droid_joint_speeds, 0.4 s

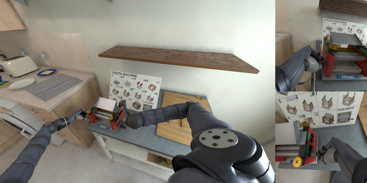R joints 44 50 -71 131 23 -87 159, 467 -151 76, 43 56 -71, 39 -82 -42, 0, tips 12 40 124, 22 45 124, 6 51 125, -10 41 61, -22 40 56. L joints 53 12 -48 34 123 -57 -47, 653 6 51, -25 -75 -61, -77 54 -34, 0, tips 15 -42 124, 23 -51 125, 6 -50 125, -10 -41 60, -21 -40 55. Torso joints 753. Base. Head -33 39. Camera 120 -50 617, 65 -43 -63, -55 -84 0

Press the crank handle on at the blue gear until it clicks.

[-0.06, 0.11, 0.02, 0.10, -0.02, 0.03, 0.02, 1.00, -0.002, -0.001, -0.003, 0.003, 0.002, -0.001, 0.000, 0.000, 0.000, 0.001, 0.002, -0.002, 0.000, 0.000, 0.000, 0.04, -0.02, 0.01, -0.09, 0.00, -0.04, -0.03, 1.00, 0.000, 0.000, 0.000, 0.000, 0.000, 0.000, 0.000, 0.000, 0.000, 0.000, 0.000, 0.000, 0.000, 0.000, 0.000, 0.000, 0.000, 0.000, 0.003, 0.00, 0.00]
